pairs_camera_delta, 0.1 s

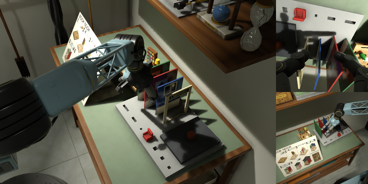R 29 7 1069, 21 55 81, -61 -57 55, 54, tips 0 -40 176, 30 125 157, 0 38 178, -30 124 157. Base. Camera 973, 0 -70 -71

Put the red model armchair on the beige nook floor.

position x=+11 y=+54 z=-2 rotation rx=-0.6 ry=+1.0 rz=+3.9 grip=+1 thumb thumb_x=+0 thumb_y=+0 thumb_z=+0 index index_x=+0 index_y=+0 index_z=+0 middle middle_x=+0 middle_y=+0 middle_z=+0 ring ring_x=+0 ring_y=+0 ring_z=+0 | base forward=+0 left=+0 turn_left=+0.0
